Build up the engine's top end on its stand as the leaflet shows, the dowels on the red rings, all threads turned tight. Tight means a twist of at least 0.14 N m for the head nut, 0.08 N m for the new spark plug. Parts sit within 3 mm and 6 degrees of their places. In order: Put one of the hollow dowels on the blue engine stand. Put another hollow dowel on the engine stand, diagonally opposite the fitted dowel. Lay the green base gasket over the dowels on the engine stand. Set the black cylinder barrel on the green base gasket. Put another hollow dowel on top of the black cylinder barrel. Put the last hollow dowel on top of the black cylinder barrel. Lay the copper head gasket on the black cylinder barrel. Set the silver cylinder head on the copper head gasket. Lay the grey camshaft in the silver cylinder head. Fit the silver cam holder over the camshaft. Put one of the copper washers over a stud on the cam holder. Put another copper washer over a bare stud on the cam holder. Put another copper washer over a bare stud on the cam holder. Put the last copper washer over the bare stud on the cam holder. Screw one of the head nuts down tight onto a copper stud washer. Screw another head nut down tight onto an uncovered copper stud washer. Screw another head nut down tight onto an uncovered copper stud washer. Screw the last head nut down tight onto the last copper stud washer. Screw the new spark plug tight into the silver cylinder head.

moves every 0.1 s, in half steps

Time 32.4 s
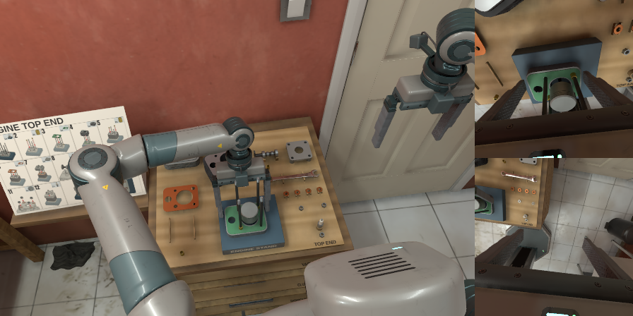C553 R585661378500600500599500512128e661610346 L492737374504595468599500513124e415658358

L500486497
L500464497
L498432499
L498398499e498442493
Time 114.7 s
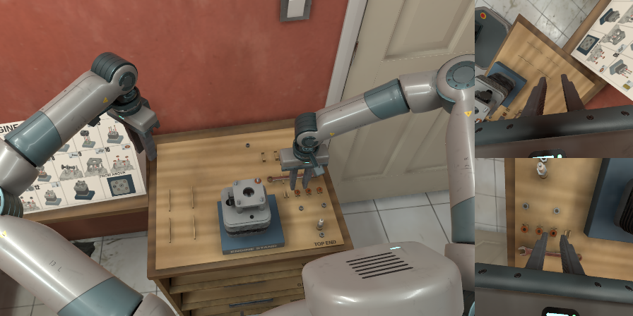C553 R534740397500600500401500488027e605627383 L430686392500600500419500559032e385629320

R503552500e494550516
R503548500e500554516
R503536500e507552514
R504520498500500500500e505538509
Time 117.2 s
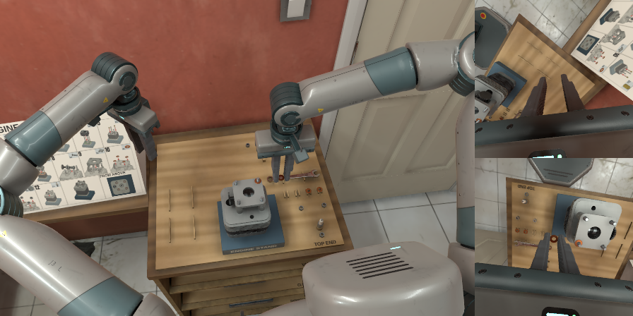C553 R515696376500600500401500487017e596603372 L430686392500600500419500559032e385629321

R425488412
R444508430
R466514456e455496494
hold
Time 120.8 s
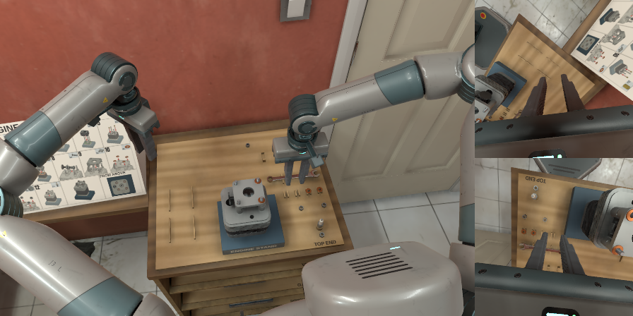C553 R529715386500600500401500487027e606613377 L430686392500600500419500559032e385629320

R572616557
R571616559
R564606554
R557590545
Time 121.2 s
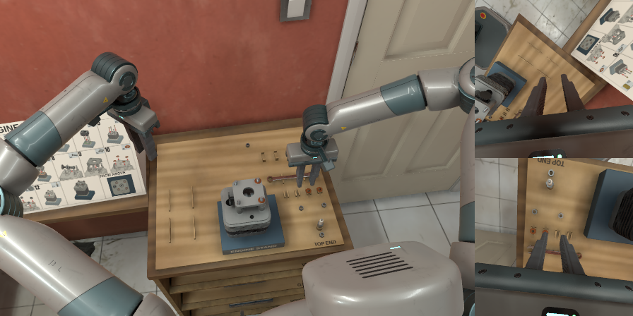C553 R539733395500600500401500487027e613625381 L430686392500600500419500559032e385629320

R541566532
hold
hold
R504504501
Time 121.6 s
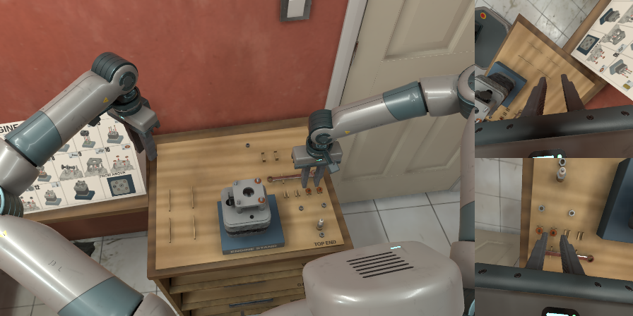C553 R543739399500600500401500487027e616631382 L430686392500600500419500559032e385629320

hold
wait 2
R501512498e492504504
R501526498
R503544497
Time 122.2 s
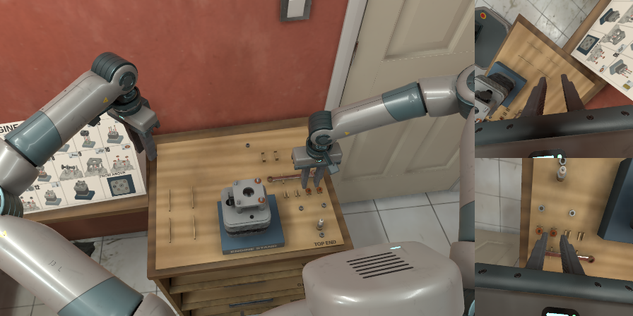C553 R543740399500600500401500487027e616631383 L430686392500600500419500559032e385629320

R504552498500502500500
R504548498
R503536500
R503522500
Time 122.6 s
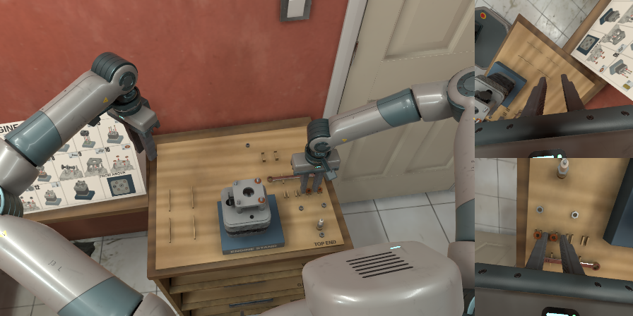C553 R543748399500600500401500488027e614636384 L430686392500600500419500559032e385629320

hold
hold
R501498498500500500485
hold
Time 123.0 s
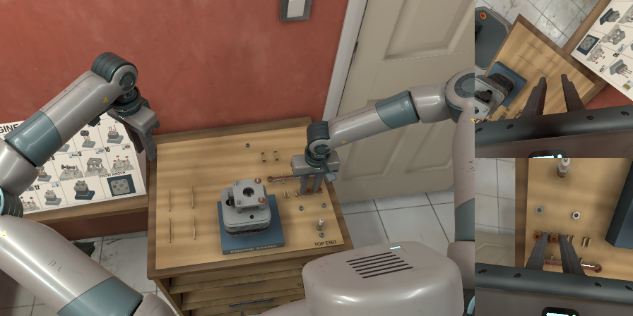C553 R543750399500600500401500488024e614637385 L430686392500600500419500559032e385629320

hold
hold
R501494498
R500476497500500500493
R497450495500500500504
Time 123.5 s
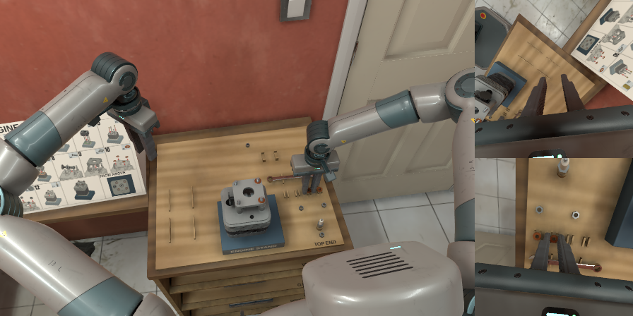C553 R543749399500600500401500488017e614636384 L430686392500600500419500559032e385629320

R479418488
R459392481e479436485
R437380473e459428484
R423376467
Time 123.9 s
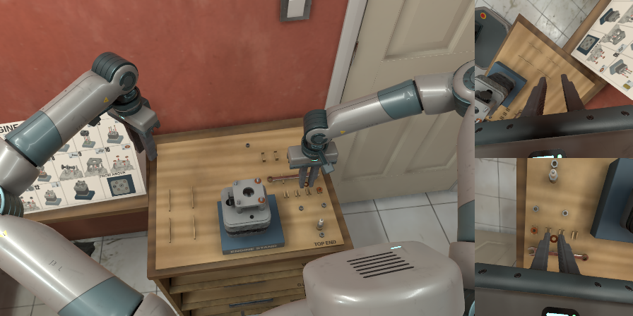C553 R540737397500600500401500488017e612627382 L430686392500600500419500559032e385629320

R414378462
R413378461
R413380461
R413380461
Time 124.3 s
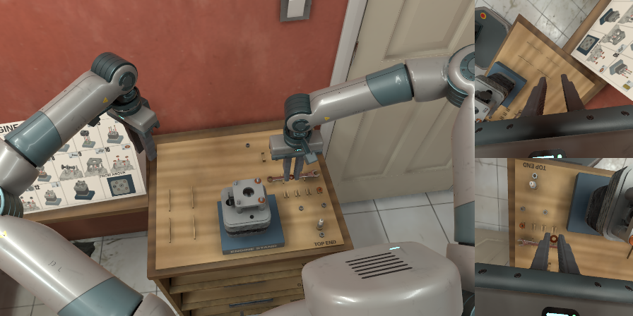C553 R525716391500600500401500488017e603617379 L430686392500600500419500559032e385629320

R410382458
R407384459
R399392455e412448471
R392406454
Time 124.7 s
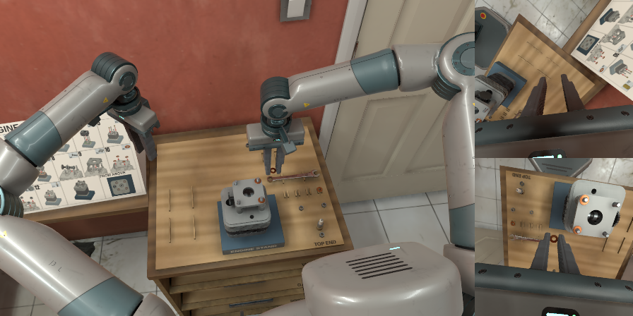C553 R510699385500600500401500488017e592608375 L430686392500600500419500559032e385629321

R380432450
R379464448
R401504456
R433532470
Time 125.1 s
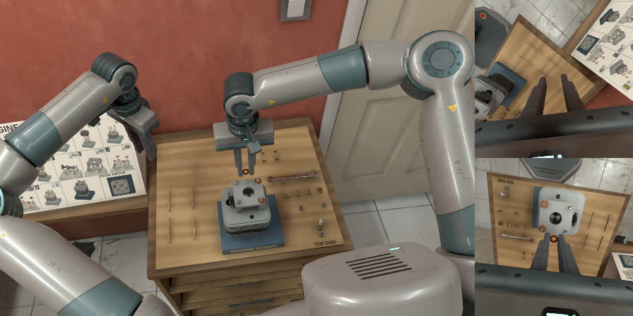C553 R492691378501600500401501488017e575604371 L430686392500600500419500559032e385629321

R467536483
hold
hold
hold
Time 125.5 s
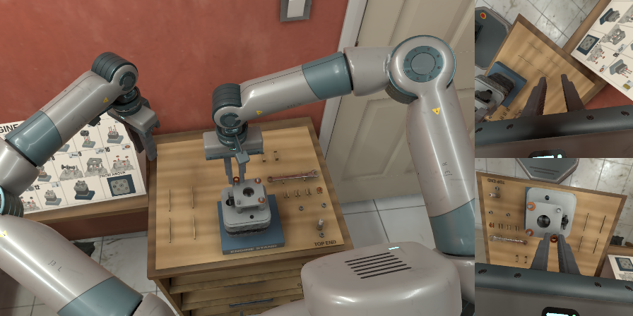C553 R488696376500600500401500488017e570606372 L430686392500600500419500559032e386629321

hold
hold
R501502498502500501500
R500506500
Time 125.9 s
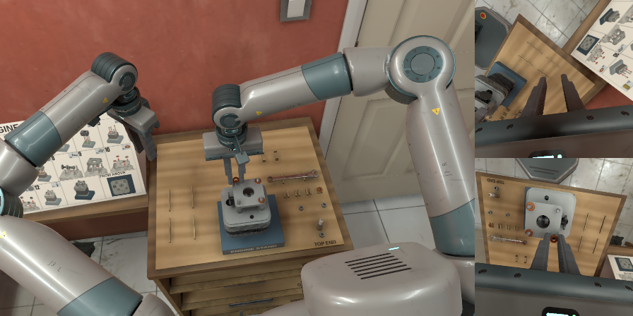C553 R488696376500600500401500488017e570606372 L430686392500600500419500559032e385629321

R500510500
R501514498
R501520498
R503524497
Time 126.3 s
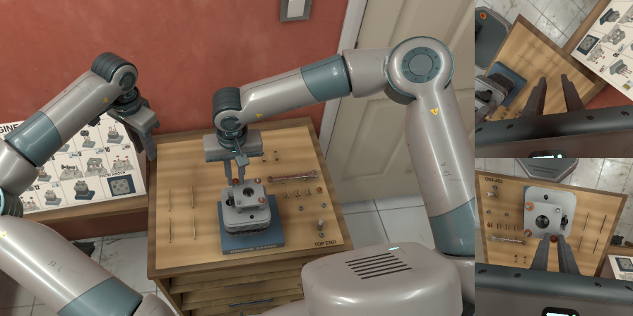C553 R488698376500600500401500488017e570607372 L430686392500600500419500559032e385629321

R501522498
hold
hold
hold
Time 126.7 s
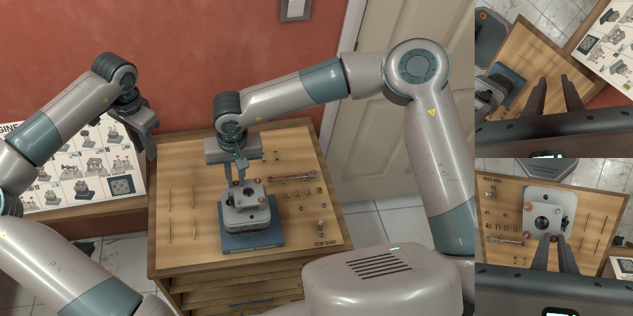C553 R488700376500600500401500488017e569608373 L430686392500600500419500559032e385629321

R501502498500500500510
hold
hold
hold
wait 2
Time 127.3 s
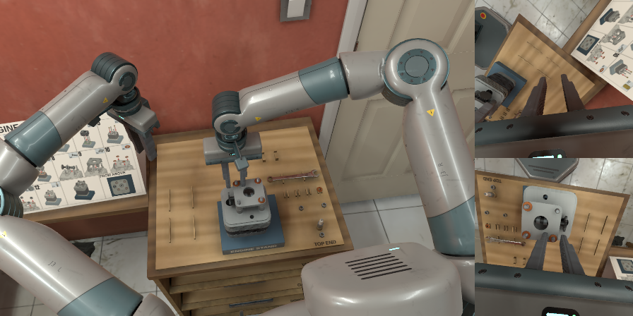C553 R487700376500600500401500488027e569608373 L430686392500600500419500559032e385629321

R506488499
R508466499
R532450508
R569444521
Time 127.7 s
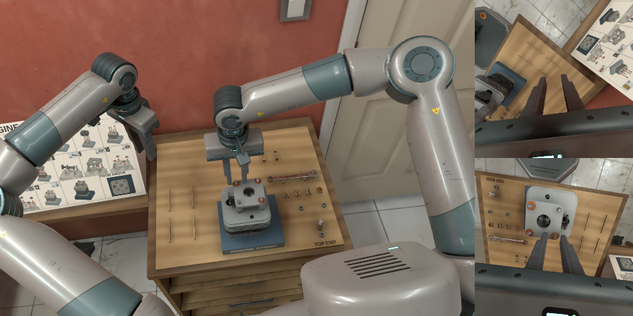C553 R488697377500600500401500488027e571607372 L430686392500600500419500559032e385629321

R605458533
R630478544e621490508
R641502547
R641526547500498500500
